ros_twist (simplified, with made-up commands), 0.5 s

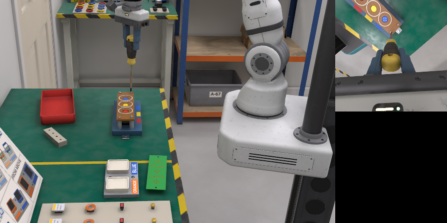R 497 -111 232, 1 0 -100, 89 -46 1, 31. Base. Camera 135 1241 691, 15 -88 -45, -98 -19 4

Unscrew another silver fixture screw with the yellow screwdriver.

twist: {linear: {x: 0.000, y: 0.001, z: -0.005}, angular: {x: 0.01, y: -0.01, z: 0.05}}
gripper: {position: 0.000}
cmd_vel: {linear: {x: 0.000, y: 0.000}, angular: {z: 0.000}}
